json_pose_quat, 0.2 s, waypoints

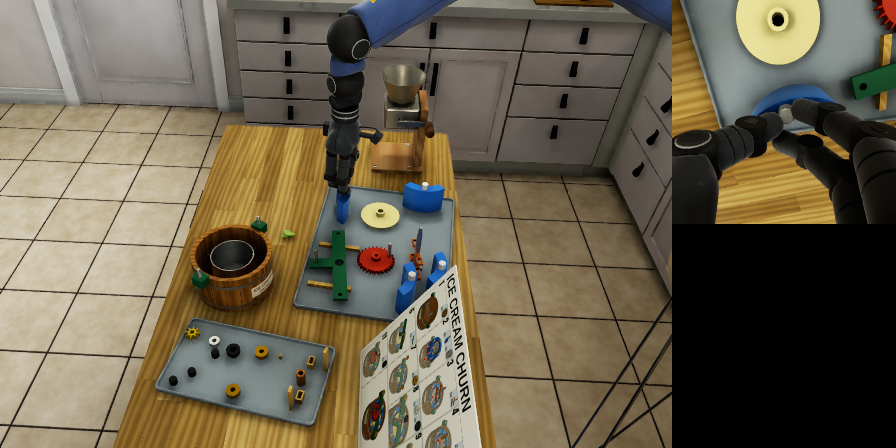R 773 -443 94, -1 1 -100, 18 98 1, 0, tips 0 -12 175, 15 15 178, -15 0 173. Base. Camera 581 627 947, 14 -73 -67, -98 -20 1
{"arm": {"position": [0.773, -0.443, 0.094], "rotation": [0.003, -0.091, -0.996, -0.003], "gripper": 0.000, "thumb": [0.000, -0.012, 0.175], "index": [0.015, 0.015, 0.178], "middle": [-0.015, 0.000, 0.173]}, "base": [0.000, 0.000, 0.000]}

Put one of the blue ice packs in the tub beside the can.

{"arm": {"position": [0.773, -0.438, 0.109], "thumb": [0.000, 0.005, 0.167], "index": [0.015, -0.003, 0.171], "middle": [-0.015, -0.004, 0.171]}}
